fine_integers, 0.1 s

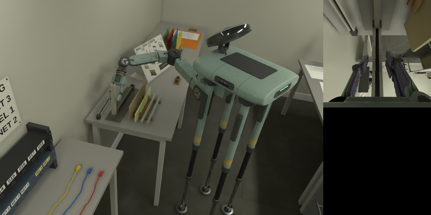R 611 429 165, -40 59 -70, -83 -56 1, 46. Base. Camera -634 1243 1188, 57 -57 -59, -67 -74 8
61099,42933,16550,-23047,12266,9647,4586,0,0,0

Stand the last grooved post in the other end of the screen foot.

62421,41150,18750,-23035,12268,9648,4584,-13,13,1
